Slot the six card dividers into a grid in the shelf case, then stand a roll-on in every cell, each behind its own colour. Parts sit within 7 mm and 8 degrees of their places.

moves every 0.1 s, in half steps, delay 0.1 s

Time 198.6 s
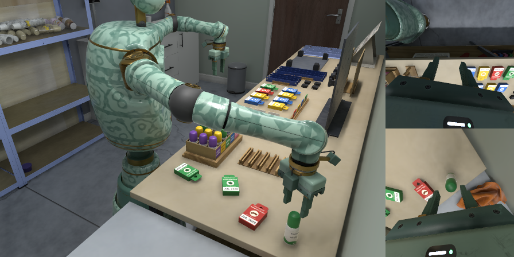C529 R566645404500600501548500412049e496574420 L533630644500600503571498571050e471571681

R501542496
R499550496
R500538500
R500520500
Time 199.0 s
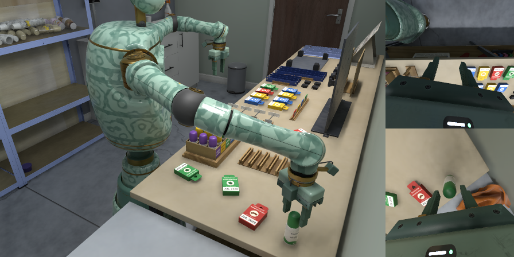C529 R566654403501600500548500412049e498577421 L533630644500600503571498571050e471571681

R500508500
hold
hold
R498500501500500500476
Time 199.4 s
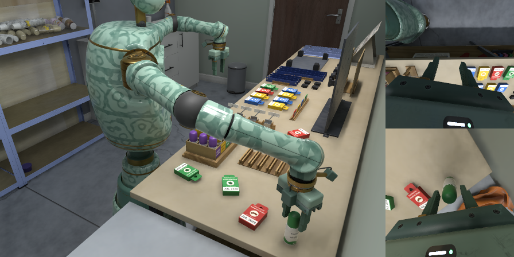C529 R566657403501600500548500412049e499579421 L533630644500600503571498571050e471571681

hold
hold
hold
R500494500
R500476500
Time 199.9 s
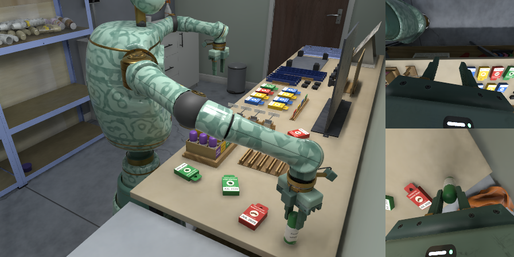C529 R566657403501600500548500412030e499579421 L533630644500600503571498571050e471571681

R498452501
R498422501
R498402501
R497396505
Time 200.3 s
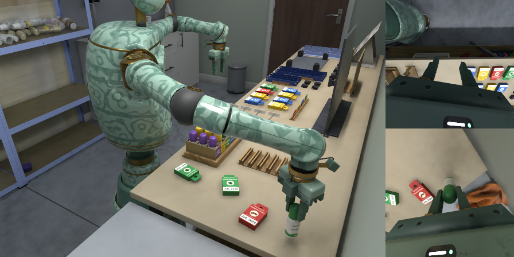C529 R566647403501600500548500412030e496574420 L533630644500600503571498571050e471571681

R493400514
R484420540501502502500
R473446569501504502500
R465472588501506502500
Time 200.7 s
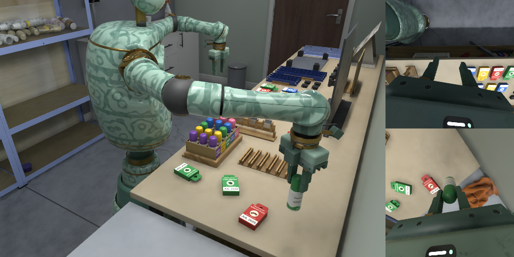C529 R564626407501600500547500412030e491567417 L533630644500600503571498571050e471571681

R464490597502506501500e468498488
R463498601502506501500
R461500602501506502500
R461500602501506502500
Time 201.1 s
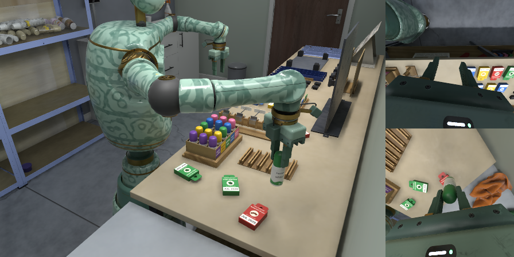C529 R557622428501600500543500410030e484567414 L533630644500600503571498571050e471570681

R461500602502506501500
R461500602502506501500
R462500599502506501500
R463500601501506502500
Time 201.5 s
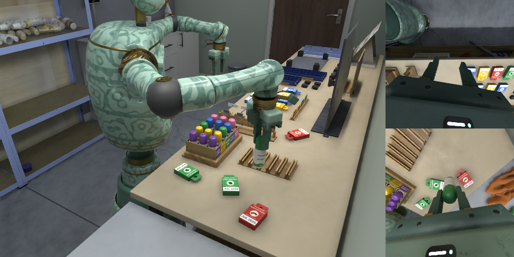C529 R549622450501600500539499408030e484567414 L533630644500600503571498571050e471570681

R461500602500506500500e531486516
R461500602502506499500e537480521
R463500601502506501500
R462500599501506502500
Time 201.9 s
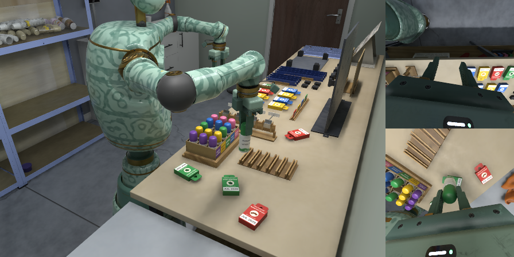C529 R541622472502600500535499406030e491564417 L533630644500600503571498571050e471570681

R460500600501504502500
R461500602502504501500
R461500602502506501500
R462500599501506502500
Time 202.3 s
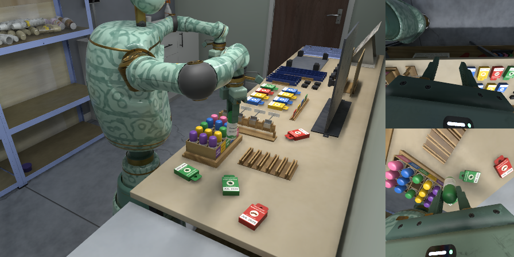C529 R533622493501600500531499405030e504561427 L533630644500600503571498571050e471570681

R463500601500506500500
R461502602502506499500
R462502597502506501500
R470500581e544492581
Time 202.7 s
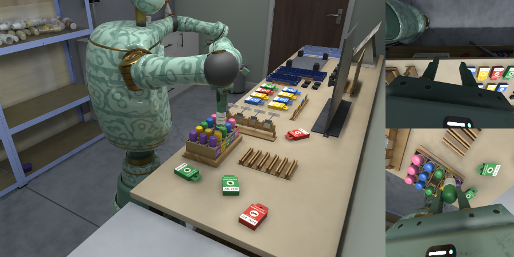C529 R524622515502600500526499404030e519559443 L533630644500600503571498571050e471570681

R479500560502504501500e529494561
R485500531e514502529
R494500510
hold
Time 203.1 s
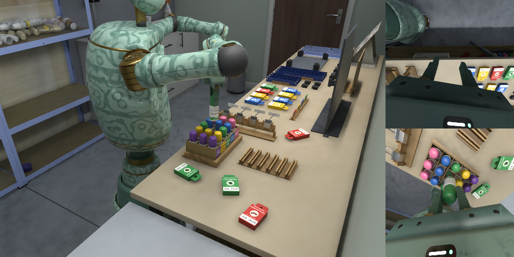C529 R520622528501600500523500403030e526559456 L533630644500600503571498571050e471571681

hold
R499522498
R499548496501500498500
R498566494
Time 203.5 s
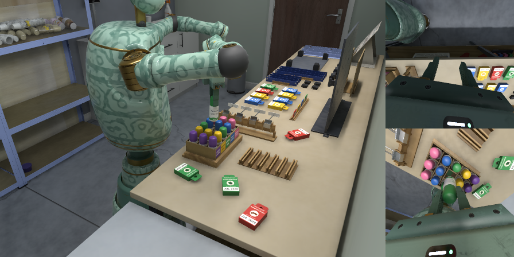C529 R520624529501600501524501403030e526560456 L533630644500600503571498571050e471571681

R499570498
R498560501
R498550501
R500558500
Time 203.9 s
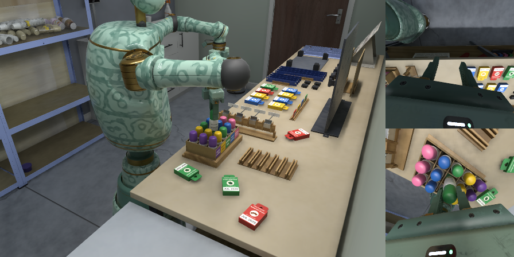C529 R519639528502600501524501403030e528569457 L533630644500600503571498571050e471571681

R500568500
R499556498
R500534500
R498514501
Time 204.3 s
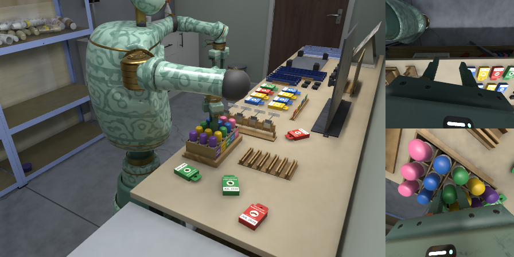C529 R519652528502600501524501403030e528577458 L533630644500600503571498571050e471571681

hold
hold
hold
R500498500500500500519
hold
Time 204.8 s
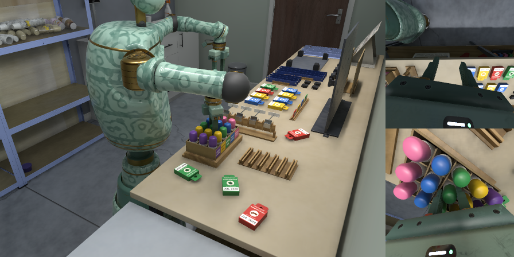C529 R519654528502600501524501403030e528579458 L533630644500600503571498571050e471571681

hold
hold
R499490498
R499470498
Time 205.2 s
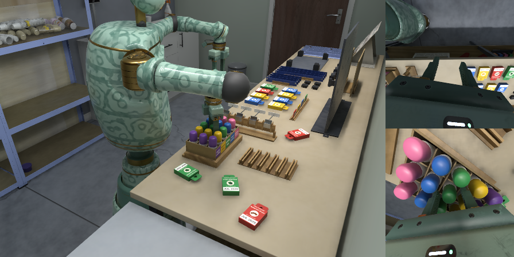C529 R519654528502600501524501403049e529578458 L533630644500600503571498571050e471571681

R498444501
R498420501
R500408494
R504406482
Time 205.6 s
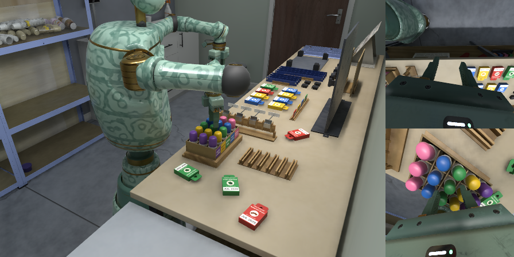C529 R519643528502600502524501403049e528571457 L533630644500600503571498571050e471571681

R511418464
R519436441
R525458423
R528480412501498502500
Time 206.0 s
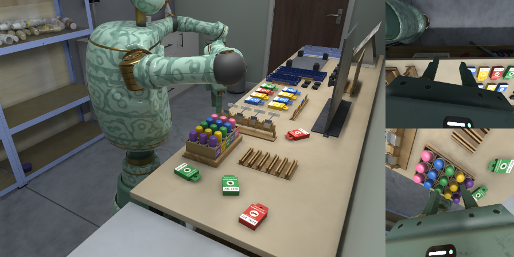C529 R522625520502600502524501403049e521561447 L533630644500600503571498571050e471571681

R532494409
R532500409500500500500e434504433
R532500409e434506439
R531500407e437510449
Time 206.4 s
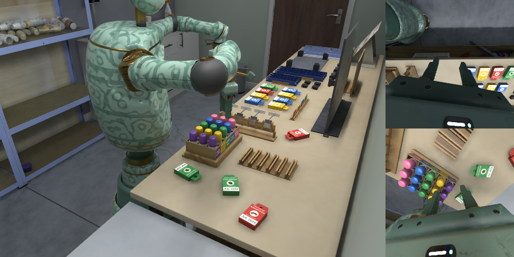C529 R529622500501600502524502403049e507561430 L533630644500600503571498571050e471571681

R528500418
R523500438
R512502461
R504500484
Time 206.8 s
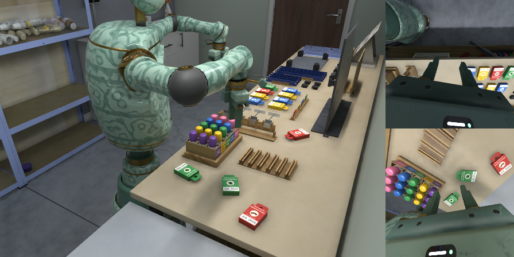C529 R535622483501600502524502403049e495563420 L533630644500600503571498571050e471570681

hold
R500500500
hold
R500500500
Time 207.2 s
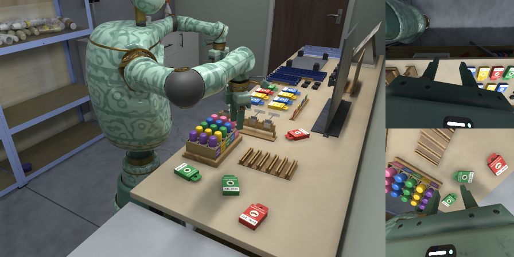C529 R536622481501600502524501403049e494564420 L533630644500600503571498571050e471570681

hold
R500500500
hold
hold
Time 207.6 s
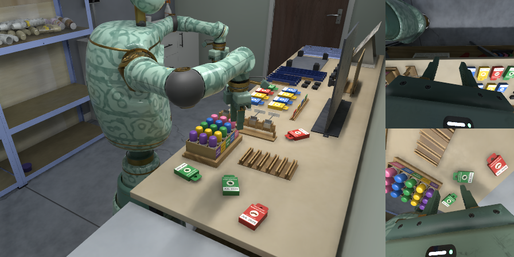C529 R536622481501600502524501403049e495564420 L533630644500600503571498571050e471570681

hold
hold
hold
hold
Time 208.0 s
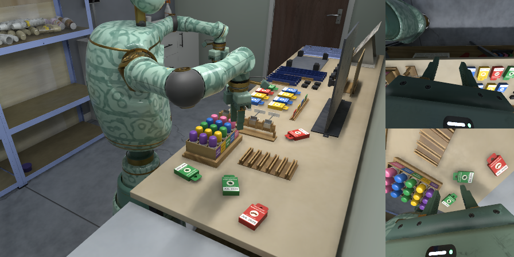C529 R536622481501600502524501403049e495564420 L533630644500600503571498571050e471570681

done
